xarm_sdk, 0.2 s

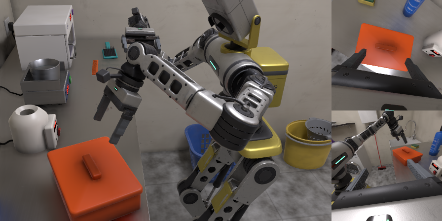R 342 -132 252, -1 98 -18, 100 2 8, 110. L 477 286 198, 48 16 -86, 34 -94 1, 110. Camera 447 1047 691, -14 -85 -51, -99 15 2
right.set_servo_cartesian([342.5, -131.7, 251.8, 156.6, -78.4, 114.3])
right.set_gripper_position(850)
left.set_servo_cartesian([476.8, 286.0, 197.9, 179.6, -30.2, 19.8])
left.set_gripper_position(850)

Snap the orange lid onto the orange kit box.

finish()
